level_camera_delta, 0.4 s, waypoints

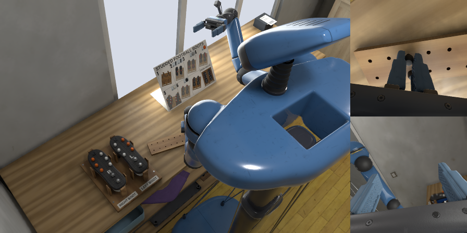R 173 943 1242, -64 -13 -76, -76 24 60, 94. L 136 1547 1060, 0 100 -1, -100 0 -4, 14. Base. Camera 2388, 3 79 61, 100 -4 0

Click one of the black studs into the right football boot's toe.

R500500500 L466460488500491500486
